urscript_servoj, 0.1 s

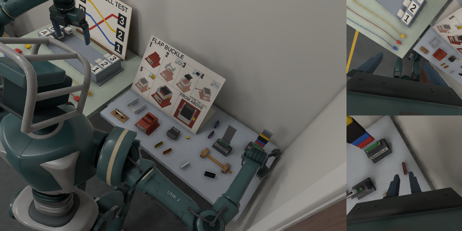R joints 107 115 -106 94 -106 68 22, 282 -696 68, 32 -27 -91, -64 -76 0, 25. L joints 119 31 -81 85 115 -115 61, 433 145 362, 0 0 -100, 0 -100 0, 110. Torso joints 321. Base. Camera -277 -399 1011, 60 9 -80, 28 -95 11
servoj([1.8732, 2.0135, -1.8457, 1.6447, -1.8553, 1.1792, 0.3781]) # right
rq_move(197) # right
servoj([2.0800, 0.5398, -1.4057, 1.4768, 2.0038, -2.0128, 1.0725]) # left
rq_move(0) # left
set_torso([0.321])
set_base([0.000, 0.000, 0.0000])

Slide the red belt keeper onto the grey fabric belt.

servoj([1.8722, 1.9914, -1.8627, 1.6160, -1.8613, 1.1569, 0.3922]) # right
servoj([2.0785, 0.5411, -1.4062, 1.4799, 2.0035, -2.0113, 1.0741]) # left
set_base([0.000, 0.000, -0.0001])
